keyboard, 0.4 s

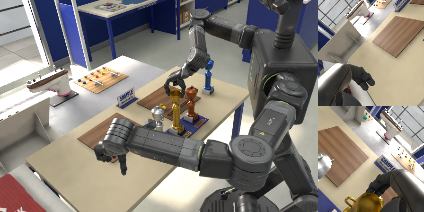R 39 686 1067, 0 100 0, -88 0 48, 48, tips 15 14 125, 24 77 125, 7 78 125, -10 43 56, -22 42 51. L -168 632 592, 0 100 -1, 58 -1 -82, 65, tips 15 -7 124, 24 -87 126, 6 -87 125, -10 -40 66, -21 -39 60. Base. Camera 926, -3 58 82, 100 6 0

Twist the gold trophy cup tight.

R> r15 q18 z7 thumb 0 -4 0 index 0 4 0 middle 0 4 0 L> d1 w1
